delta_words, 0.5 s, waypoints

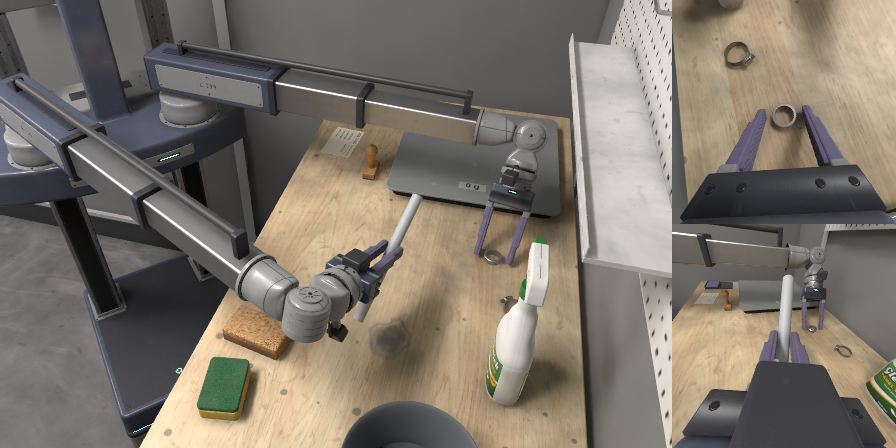R 87 669 692, 55 26 79, 82 -1 -57, 18. L 313 800 816, -26 81 -53, -89 0 45, 53. Camera 816, 0 66 75, 100 1 0

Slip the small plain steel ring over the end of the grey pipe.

R right 1 close 18 L right 0 close 26
